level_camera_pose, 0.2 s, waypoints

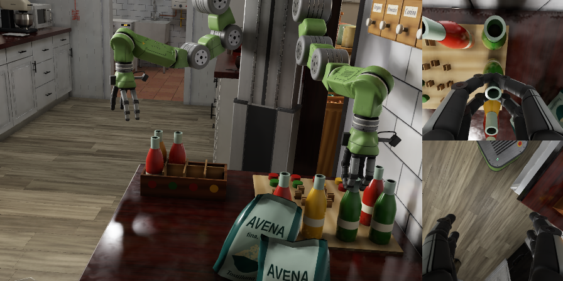R -292 439 1514, 0 100 0, 53 0 -85, 126, tips 18 -74 147, 18 74 147, -18 74 147, -18 -74 147. L 385 442 978, 0 100 0, -4 0 -100, 0, tips 19 6 145, 18 -4 145, -18 -4 145, -18 5 145. Base. Camera 604, 2 33 94, 100 -6 0
R427610629500600500553500415126t500500500i500500500m500500500r500500500 L596611495500600500496500400000t500500500i500500500m500500500r500500500 B500500500

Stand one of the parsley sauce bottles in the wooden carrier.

L596608495500600500496500400000t500480488i500530480m500531479r500468479
